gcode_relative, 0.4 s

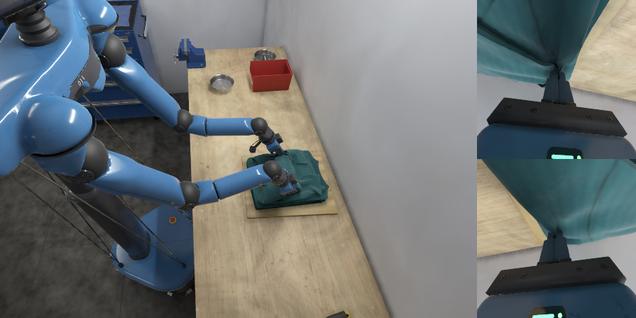R 712 -103 987, 53 6 -85, -2 100 5, 4. L 707 98 989, 54 -3 -84, -3 100 -5, 5. Base. Camera 373 -624 1991, 11 57 -81, 99 -15 3

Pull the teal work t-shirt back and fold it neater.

T1 G91 G1 X5.1 Y0.2 Z-4.7 A0.1 B-0.3 C0.0 S5.6
T2 G91 G1 X5.5 Y0.0 Z-5.4 A0.3 B-0.5 C-0.1 S0.0
